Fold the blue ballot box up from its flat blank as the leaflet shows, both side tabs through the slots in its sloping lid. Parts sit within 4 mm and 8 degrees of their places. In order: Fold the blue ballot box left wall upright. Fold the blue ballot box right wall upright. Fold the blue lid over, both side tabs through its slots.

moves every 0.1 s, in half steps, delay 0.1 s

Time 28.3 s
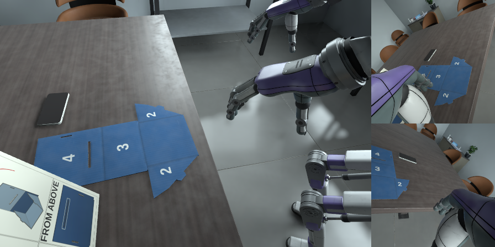C547 R562589404500600500411500546096t515488623i521606624m504606625r487607622e619549459 L538580323500600500589500454096t515512623i521394624m504394625r487393622e588577260

hold
B502499503
B506495511
B513490522
B520484534
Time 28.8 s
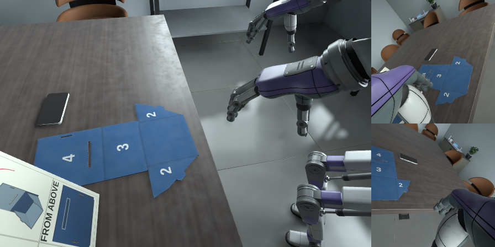C547 R560589403500600500410500544096t515488623i521606624m504606625r487607622e618549460 L538580322500600501590500456096t515512623i521394624m504394625r487393622e589577260

B527480545
B532476555
B536473562
B541470569
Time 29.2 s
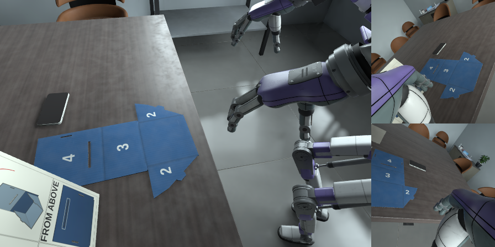C547 R548589401500600500405500531096t515488623i521606624m504606625r487607622e600549464 L537580317500600501595500469096t515512623i521394624m504394625r487393622e596577262

B545468574
B548467579
B548467580
B548466580
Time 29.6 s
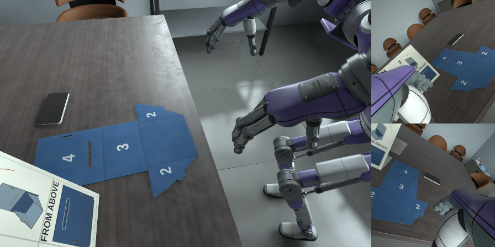C547 R530589393500600500400500509096t515488623i521606624m504606625r487607622e567549466 L538580309500600500600500491096t515512623i521394624m504394625r487393622e607578268

B548466581
B546468577
B542470571
B539472565
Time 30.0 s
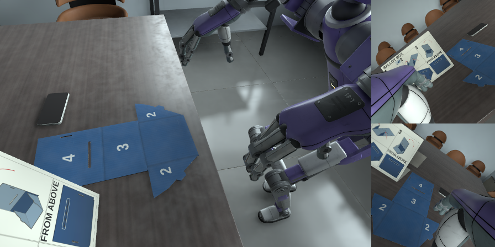C547 R514589381500600500401500486096t515488623i521606624m504606625r487607622e533549460 L541580301500600500599500514096t515512623i521394624m504394625r487393622e618578276

B534475557
B529479549
B522483539
B516487528
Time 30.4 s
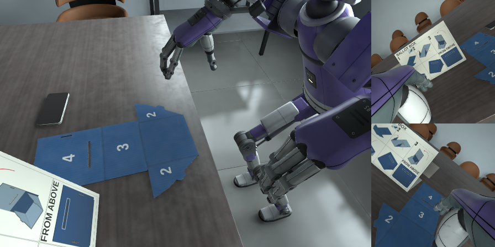C547 R504589370500600500405500470096t515488623i521606624m504606625r487607622e509549450 L544580295500600500595500530096t515512623i521394624m504394625r487393622e624578284

B509492516
hold
hold
hold
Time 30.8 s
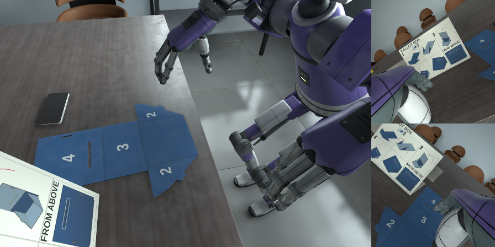C547 R502589367500600500406500466096t515488623i521606624m504606625r487607622e501549447 L545580294500600500594500534096t515512623i521394624m504394625r487393622e626577287

hold
hold
R483514499498498499500 L481514508504500508500
R467530497496496499500 L464530517511502516500
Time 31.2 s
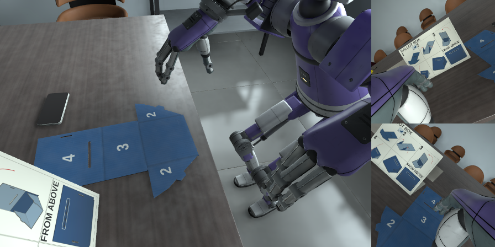C547 R502589367500600500406500466096t515488623i521606624m504606625r487607622e501549447 L545581294499600500594501534096t515512623i521394624m504394625r487393622e626577287

R451544495492494497500 L448546528513502523500
R441552495490492497500 L440556535516502528500
R435558495490492497500 L440560542518502532500
R432562496490492497500 L442564546518504532500
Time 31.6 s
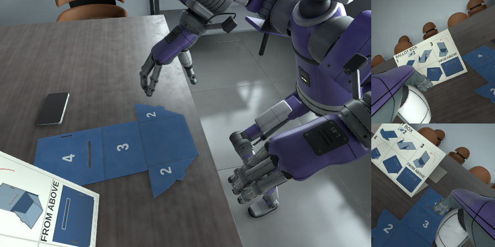C547 R491599365502600495408500461096t515488623i521606624m504606625r487607622e498557451 L533591301482598511593513533096t515512623i521394624m504394625r487393622e621591287

R432562496488492496500e488546529 L446566549518504532500
R431564497488492496500 L447572555520502533500
R430564496488492496500 L452574559520502536500
R430568496488492496500 L454576563520504536500
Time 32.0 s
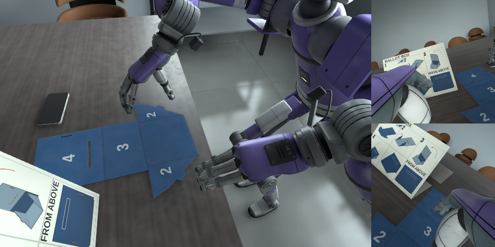C547 R477612364506599487410500456096t515488623i521606624m504606625r487607622e496567457 L520605312460588525589531534096t515512623i521394624m504394625r487393622e617616295

R430566496487492497500 L458576566519504535500
R432562496488492499500 L466574567520502533500
R437558496490492497500 L477570568518502532500
R442554496490492497500e501536498 L489566570516502528500
